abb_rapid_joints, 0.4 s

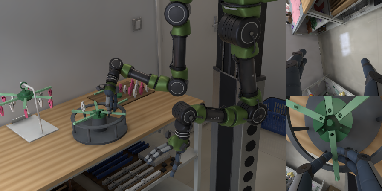R joints 38 -6 117 53 -99 110, 424 -343 127, 14 15 -98, -67 -71 -21, 10, tips 0 -13 145, 12 14 146, -12 14 146. L joints 0 -20 130 0 -105 0, 431 221 124, 71 0 -71, -71 0 -71, 126, tips 0 75 145, 12 -74 147, -12 -74 147. Torso joints 695. Base. Camera 967 1251 955, -38 -83 -41, -90 44 -5
T_ROB_R: MoveAbsJ [37.9,-5.5,117.1,52.6,-98.9,110.3], vmax, fine, tool0;
T_ROB_R: g_MoveTo 10.0;
T_ROB_R: Set_thumb [0.0,-13.0,145.1];
T_ROB_R: Set_index [11.5,13.9,146.4];
T_ROB_R: Set_middle [-11.5,14.3,146.4];
T_ROB_L: MoveAbsJ [-0.2,-20.0,129.8,-0.2,-104.7,0.4], vmax, fine, tool0;
T_ROB_L: g_MoveTo 126.1;
T_ROB_L: Set_thumb [0.0,75.2,145.4];
T_ROB_L: Set_index [11.5,-74.1,146.5];
T_ROB_L: Set_middle [-11.5,-74.1,146.5];
Set_torso [694.9];
Set_base [0.0,0.0,0.0];

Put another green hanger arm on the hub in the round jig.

T_ROB_R: MoveAbsJ [33.4,-5.0,118.0,44.8,-99.0,112.7], vmax, fine, tool0;
T_ROB_R: g_MoveTo 0.0;
T_ROB_R: Set_thumb [0.0,-7.0,142.8];
T_ROB_R: Set_index [11.5,9.4,145.1];
T_ROB_R: Set_middle [-11.5,9.4,144.7];
Set_base [0.0,0.1,0.0];
